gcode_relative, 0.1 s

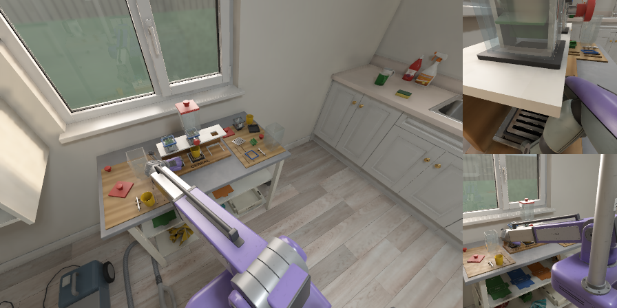R 832 -33 44, 61 -10 -79, -14 -99 1, 44, tips 14 5 122, 16 95 121, 7 33 70, -8 29 64, -17 31 56. Base. Camera 23 124 874, 58 -41 -71, -58 -82 0

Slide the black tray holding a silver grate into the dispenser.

G91 G1 X1.1 Y0.5 Z-1.6 A0.0 B0.0 C0.0 S28.5
